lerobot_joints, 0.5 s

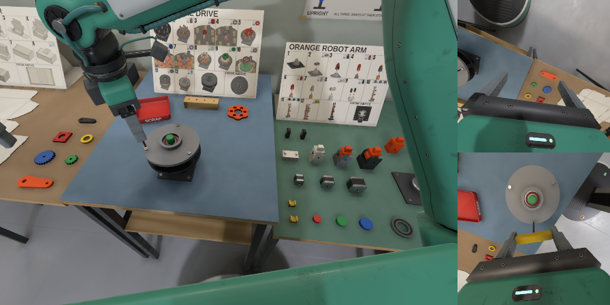R joints 128 -5 -112 88 -50 72 145, 483 150 192, 2 0 -100, -92 -39 -2, 71. L joints 108 77 -79 120 109 -112 47, 421 400 236, 0 0 -100, 0 100 0, 110. Torso joints 505. Base. Camera 130 -8 491, 63 -9 -77, -14 -99 0
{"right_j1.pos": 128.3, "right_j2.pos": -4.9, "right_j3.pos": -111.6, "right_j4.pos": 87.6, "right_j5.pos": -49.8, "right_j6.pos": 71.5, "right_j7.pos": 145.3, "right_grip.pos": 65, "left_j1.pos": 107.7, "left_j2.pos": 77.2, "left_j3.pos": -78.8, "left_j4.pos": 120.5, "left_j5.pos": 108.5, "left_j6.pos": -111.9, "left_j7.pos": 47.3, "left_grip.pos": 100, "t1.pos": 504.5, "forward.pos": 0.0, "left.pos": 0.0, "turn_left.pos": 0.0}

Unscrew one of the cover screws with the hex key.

{"right_j1.pos": 125.8, "right_j2.pos": -4.3, "right_j3.pos": -109.9, "right_j4.pos": 87.8, "right_j5.pos": -52.6, "right_j6.pos": 72.5, "right_j7.pos": 134.0, "right_grip.pos": 56, "left_j1.pos": 107.7, "left_j2.pos": 77.1, "left_j3.pos": -78.9, "left_j4.pos": 120.3, "left_j5.pos": 108.5, "left_j6.pos": -111.9, "left_j7.pos": 47.3, "left_grip.pos": 100, "t1.pos": 504.4, "forward.pos": 0.0, "left.pos": 0.0, "turn_left.pos": 0.0}
